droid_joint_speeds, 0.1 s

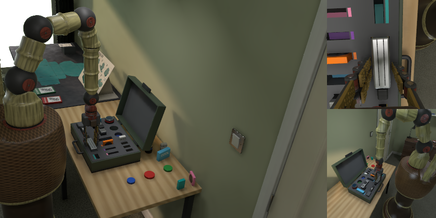R joints -14 25 51 104 26 0 85, 387 88 94, -1 0 -100, -99 11 1, 44. Torso joints 438. Base. Camera -272 -1371 1209, 54 69 -48, 82 -57 10

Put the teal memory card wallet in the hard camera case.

[0.09, -0.32, 0.03, 0.13, 0.03, 0.15, -0.03, 0.75, 0.000, 0.000, 0.000, 0.00]
